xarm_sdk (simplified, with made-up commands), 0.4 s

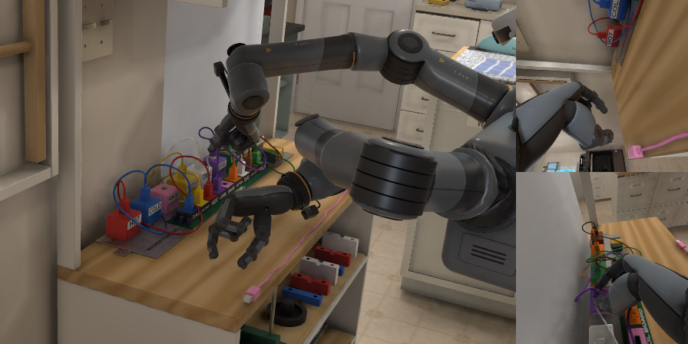R 678 20 76, 64 11 -76, -18 -94 -28, 2, tips 14 34 123, 24 58 125, 6 45 63, -14 43 56. L 383 412 61, -13 75 -65, -91 -36 -23, 18, tips 17 -22 123, 26 -70 125, 6 -44 75, -13 -40 66. Base. Camera -201 1351 607, 47 -81 -34, -85 -53 8
right.set_servo_cartesian([678.3, 19.9, 75.9, -159.5, -35.7, -23.0])
right.set_gripper_position(14)
right.move_thumb(14.4, 33.5, 123.4)
right.move_index(24.5, 58.1, 125.0)
right.move_middle(5.6, 45.0, 62.9)
right.move_ring(-13.5, 42.6, 56.4)
left.set_servo_cartesian([383.1, 412.0, 60.8, -160.5, 46.7, -53.9])
left.set_gripper_position(161)
left.move_thumb(16.6, -22.3, 123.3)
left.move_index(25.7, -70.4, 124.5)
left.move_middle(5.6, -43.7, 74.7)
left.move_ring(-13.1, -39.9, 66.3)
base.move(0.0, 0.0, 0.0)

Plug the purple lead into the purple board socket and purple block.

right.set_servo_cartesian([678.0, 21.0, 73.9, -160.3, -36.0, -22.0])
right.set_gripper_position(4)
right.move_thumb(19.1, 54.5, 115.3)
right.move_index(22.5, 37.1, 115.0)
right.move_middle(5.6, 45.0, 62.8)
right.move_ring(-13.3, 42.0, 57.3)
left.set_servo_cartesian([383.8, 411.5, 60.8, -160.5, 46.7, -53.9])
left.set_gripper_position(160)
left.move_thumb(16.7, -21.8, 123.2)
left.move_index(25.2, -70.6, 124.7)
left.move_middle(5.6, -43.9, 74.7)
left.move_ring(-13.4, -40.0, 66.2)
